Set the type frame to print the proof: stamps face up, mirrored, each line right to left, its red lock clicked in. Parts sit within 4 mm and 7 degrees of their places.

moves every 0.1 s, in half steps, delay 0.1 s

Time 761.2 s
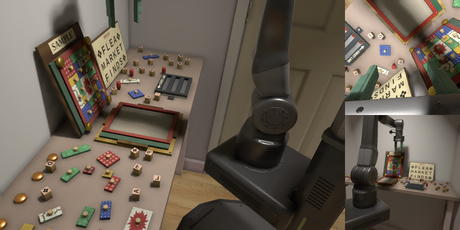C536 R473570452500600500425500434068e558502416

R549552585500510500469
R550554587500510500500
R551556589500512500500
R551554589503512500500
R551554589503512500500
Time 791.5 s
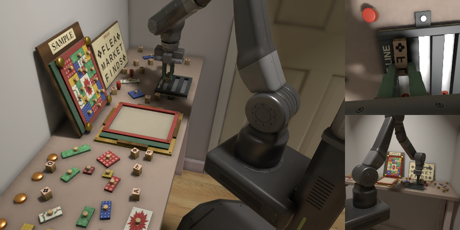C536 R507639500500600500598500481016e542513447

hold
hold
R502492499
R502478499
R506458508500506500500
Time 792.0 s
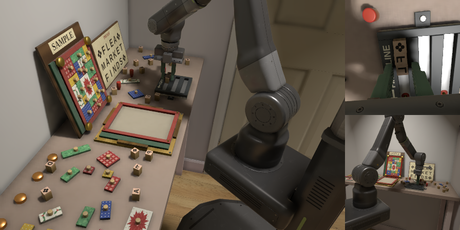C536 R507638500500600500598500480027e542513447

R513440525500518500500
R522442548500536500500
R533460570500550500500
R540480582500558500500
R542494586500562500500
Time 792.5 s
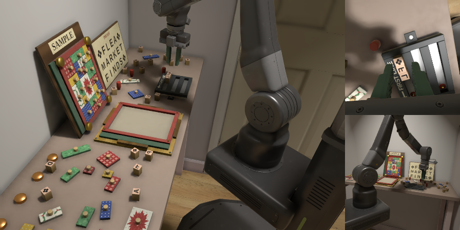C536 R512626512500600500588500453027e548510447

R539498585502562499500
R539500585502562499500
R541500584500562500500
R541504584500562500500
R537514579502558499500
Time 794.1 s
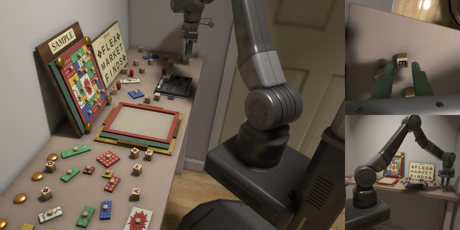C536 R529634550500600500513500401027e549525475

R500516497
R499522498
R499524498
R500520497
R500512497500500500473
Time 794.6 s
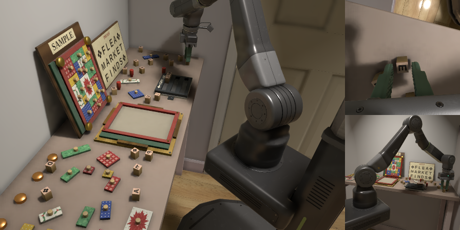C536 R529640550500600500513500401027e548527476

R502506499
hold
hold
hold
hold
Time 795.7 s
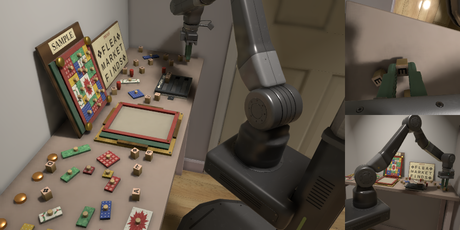C536 R529635549500600500516500401016e549525474

R465450414500446500500
R459474402500438500500
R458490400500436500500
R458498400500436500500
R458498397500436500500
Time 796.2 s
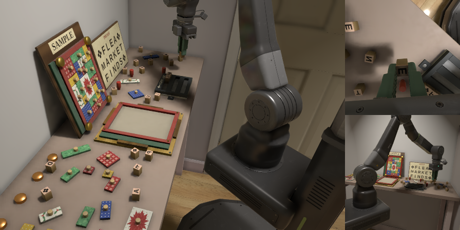C536 R520623528500600501559500419016e550514456

R458500397497434500500
R459504402498436501500
R462516409498442501500
R468526422500450500500
R481530450500468500500
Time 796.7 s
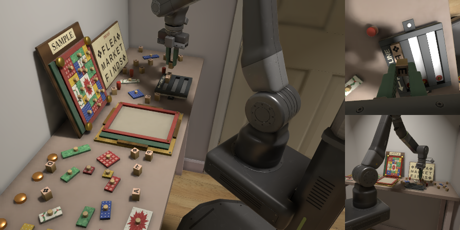C536 R509625502500600500594500466016e549508442

R492526476498486501500
R500516493498496501500
R500506497
hold
hold
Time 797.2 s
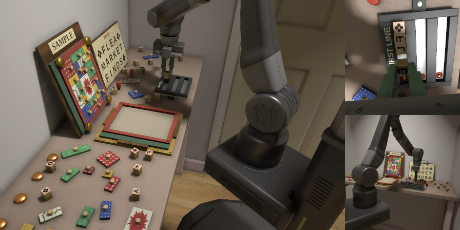C536 R506631495500600500598500481016e547509440

R501506502
R501514502
R501520502
R503522500
R502520499
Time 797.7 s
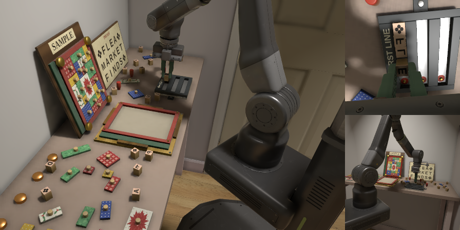C536 R506634495500600500598500481016e545510442

R502518499
R501516502
R501512502
R503506500
R504502502
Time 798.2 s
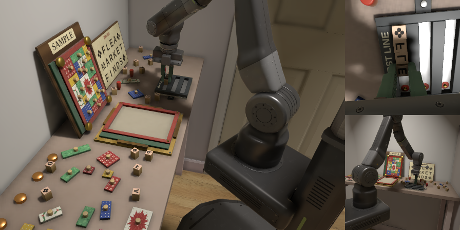C536 R506639495500600500598500481016e542512444

hold
hold
hold
R502498499500500500511
hold
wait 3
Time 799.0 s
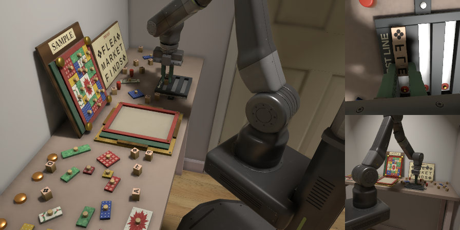C536 R506639496500600500598500481024e542512445

hold
R502492499
R502480499
R493460507500504500500
R482438523500510503500
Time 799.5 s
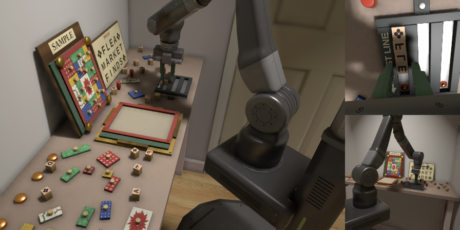C536 R506636496500600500598500480027e543511444

R465440550498518504500
R444460577495530504500
R430482595492536503500
R426494600492540506500
R429500600492540506500
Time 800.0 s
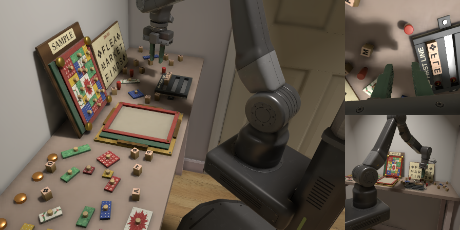C536 R492625514497600496590501457027e540515450

R428502599492540506500
R432512591494536505500
R440528575494530505500
R456536552495520504500
R475534523498510501500
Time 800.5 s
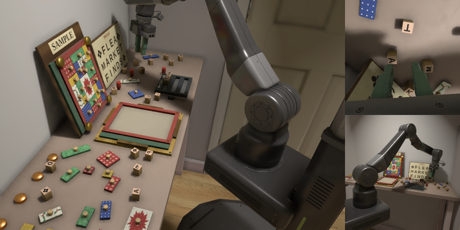C536 R474630537491599490572500431027e527534469

R492522506501504502500
R499510498
hold
hold
hold
R500506497
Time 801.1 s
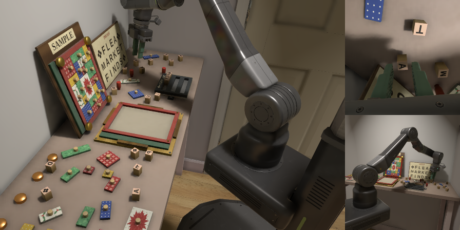C536 R472634539490599490570500428027e524539473

R500516497
R498524497
R498524497
R498520497
R499514496500500500473
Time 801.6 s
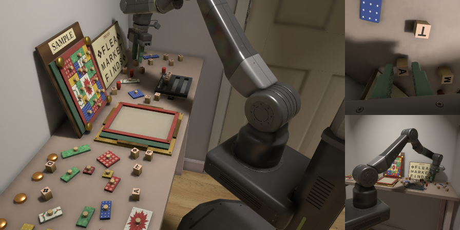C536 R472639539490599490570500429027e523541473

hold
hold
hold
R502496499
R503484500
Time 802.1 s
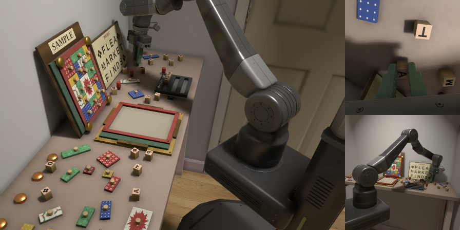C536 R471641538490599490570500429016e522541474

R506468501500502500500
R512444496500514497500
R521428488499528496500
R527436473501544494500
R532458462500556493500
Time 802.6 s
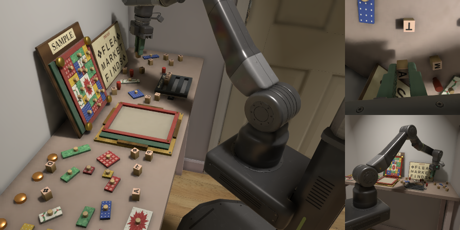C536 R474628537490599492559499419016e526536470

R530474456500562493500
R530484456500564493500
R529492455500566493500
R529496455501566494500
R529498455502564496500
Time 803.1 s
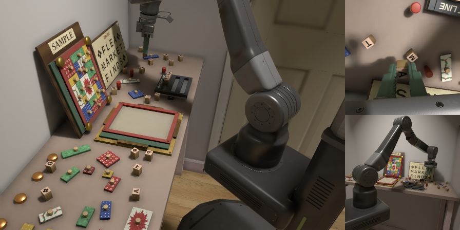C536 R482624526493600497504497400016e532524460

R529498455502564496500
R529498455502566496500
R529498455502566496500
R528498453503564498500
R529498455504564499500
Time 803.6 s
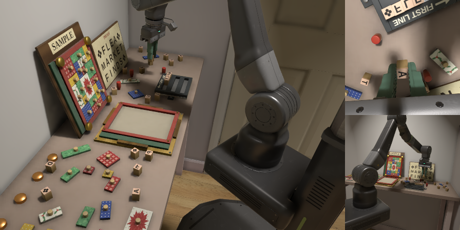C536 R490623514497600503446500416016e538516450

R529498455504566499500
R529500455504566499500
R529500455506564501500
R529500455504564502500
R531504453505566504500
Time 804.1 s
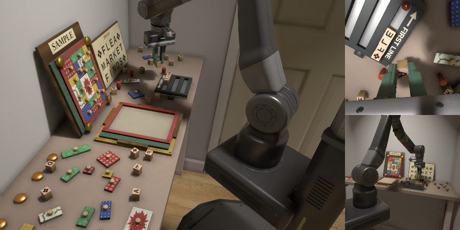C536 R498624502500600508408503461016e544510441

R530510456507564503500
R527516459507560503500
R523522464505552504500
R516524474504536505500
R509524486502520503500
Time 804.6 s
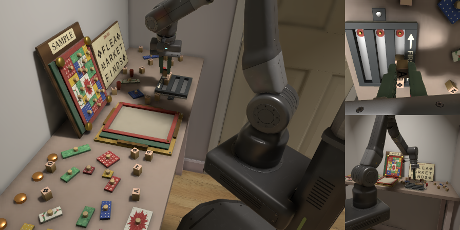C536 R504628491503599513401501513016e548507434

R504516495
R502504499500502500500
R502498499
hold
R502500499
R502508499
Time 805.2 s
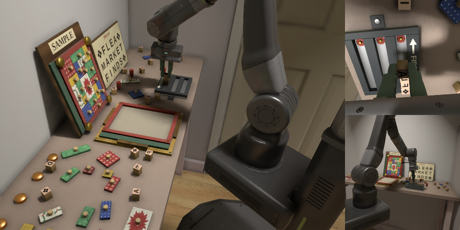C536 R505631490503599513402500519016e547507434

R502516499
R500520500
R501520502
R503520500
R502520499
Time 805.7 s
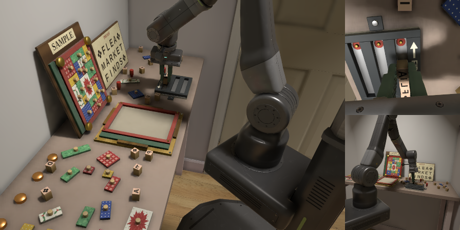C536 R505635490503599513402500519016e545508436

R500516500
R503514500
R502506503
R502502503
hold
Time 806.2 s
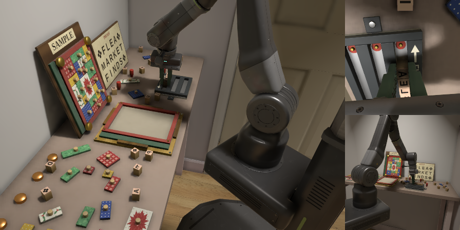C536 R505639491503599513402500519016e542510438

hold
hold
R502498499500500500511
hold
hold
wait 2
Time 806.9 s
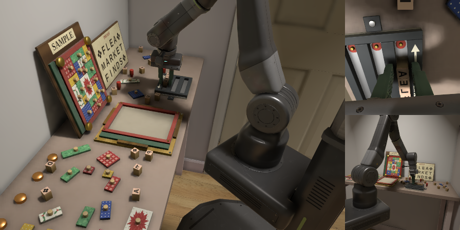C536 R505639491503599513402500519027e542510438

hold
R500492500
R502478499
R499458488500498500500
R495440469499490498500
R490440441498480497500
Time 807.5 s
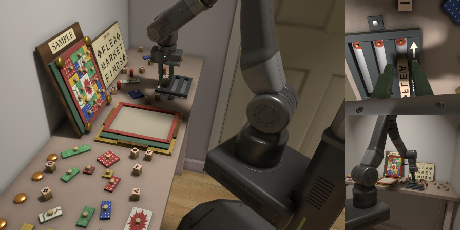C536 R505633490503599513402500518027e545508436

R486460412496472498500
R480482394495466496500
R480494386495464496500
R479498385493464497500
R480500386493464497500
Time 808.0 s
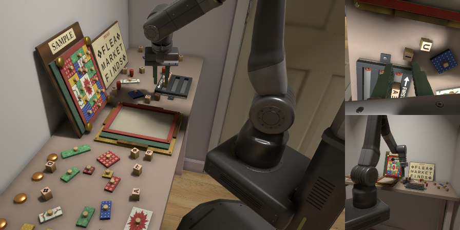C536 R500625464502599511401503489027e554503422

R478500388493464497500
R477500386492464499500
R479502385492464499500
R480502386494464499500
R480500386494464499500
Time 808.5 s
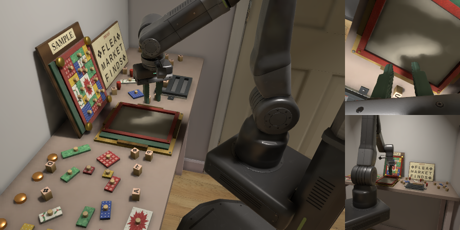C536 R495625434502600506410504457027e557502413

R477500386493462500500
R477502386493462500500
R478504388493464500500
R479514395493466500500
R482532407496470501500
